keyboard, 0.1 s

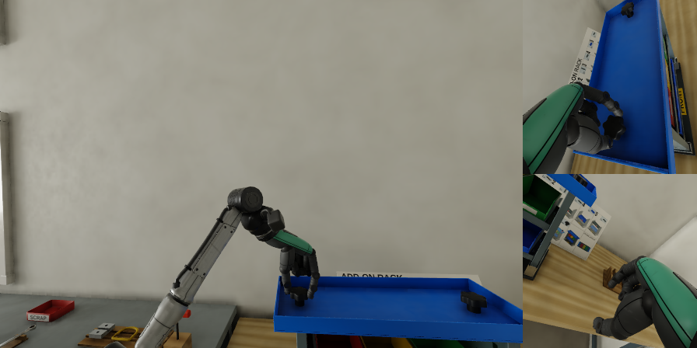R 469 326 135, 13 94 31, 36 -34 87, 33, tips 15 14 125, 15 80 125, 6 43 74, -10 40 66, -21 39 60. L 67 241 479, 0 100 0, -93 0 -38, 8, tips -2 -31 124, 32 -63 126, 6 -45 70, -10 -42 62, -22 -41 56. Base. Head 30 -5. Camera 603, 0 -1 100, 100 5 0

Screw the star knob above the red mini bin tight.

L> z2 thumb -1 1 0 index 1 -2 0
